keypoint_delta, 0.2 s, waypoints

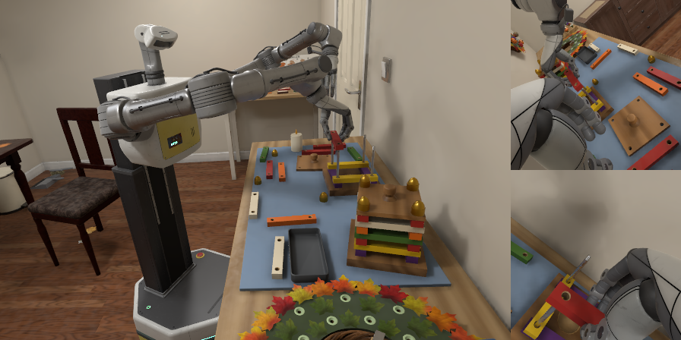R 237 375 1038, 0 100 0, 100 0 -1, 19, tips 16 32 134, 25 67 135, 6 67 135, -11 66 131. L 261 298 1344, 0 100 0, 23 0 97, 30, tips 15 -27 134, 25 -74 136, 7 -74 135, -12 -74 131. Base. Camera 558, -3 42 91, 100 8 0

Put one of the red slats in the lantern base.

R500532501513500499485500498t499521493i498489496m500494498r500496499 L500500500499500496501500505t500500500 B500500500
